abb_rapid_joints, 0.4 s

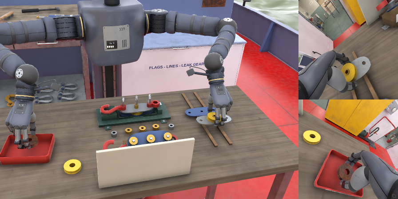R joints 114 79 -122 113 -124 63 -110, 517 -425 54, 0 0 -100, 91 -42 0, 48, tips 15 15 124, 24 78 125, 6 78 125, -10 43 56, -22 42 51. L joints 93 56 -100 101 62 -55 49, 608 257 55, 2 0 -100, -99 11 -2, 54, tips 16 -11 125, 23 -80 125, 5 -80 126, -10 -43 56, -22 -42 51. Torso joints 639. Base. Camera 1387 -341 734, -78 32 -54, 35 93 4
T_ROB_R: MoveAbsJ [113.9,78.5,-122.2,113.1,-123.8,63.3,-110.4], vmax, fine, tool0;
T_ROB_R: g_MoveTo 48.0;
T_ROB_R: Set_thumb [14.7,14.8,124.2];
T_ROB_R: Set_index [24.2,77.6,125.3];
T_ROB_R: Set_middle [5.8,77.9,125.3];
T_ROB_R: Set_ring [-10.3,43.3,56.0];
T_ROB_R: Set_little [-22.1,42.1,50.6];
T_ROB_L: MoveAbsJ [93.3,56.0,-99.6,101.3,62.3,-55.0,49.3], vmax, fine, tool0;
T_ROB_L: g_MoveTo 53.9;
T_ROB_L: Set_thumb [15.7,-11.3,124.6];
T_ROB_L: Set_index [23.4,-80.2,125.2];
T_ROB_L: Set_middle [5.4,-80.2,125.6];
T_ROB_L: Set_ring [-9.9,-42.9,56.2];
T_ROB_L: Set_little [-21.9,-42.0,50.9];
Set_torso [638.7];
Set_base [0.0,0.0,0.0];

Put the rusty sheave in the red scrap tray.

T_ROB_R: MoveAbsJ [109.4,77.8,-123.4,112.5,-128.3,59.5,-106.3], vmax, fine, tool0;
T_ROB_R: g_MoveTo 33.3;
T_ROB_R: Set_thumb [16.4,41.8,118.3];
T_ROB_R: Set_index [22.8,64.3,123.2];
T_ROB_R: Set_middle [6.2,64.5,122.0];
T_ROB_R: Set_ring [-10.4,43.5,55.9];
T_ROB_R: Set_little [-21.5,41.7,50.9];
T_ROB_L: MoveAbsJ [93.3,56.1,-99.6,101.4,62.4,-55.0,49.3], vmax, fine, tool0;
T_ROB_L: g_MoveTo 38.9;
T_ROB_L: Set_thumb [16.7,-41.3,118.6];
T_ROB_L: Set_index [22.7,-64.4,123.4];
T_ROB_L: Set_middle [5.2,-65.5,122.3];
T_ROB_L: Set_ring [-10.1,-42.4,56.0];
T_ROB_L: Set_little [-21.4,-41.6,51.2];
Set_base [0.1,0.0,0.0];
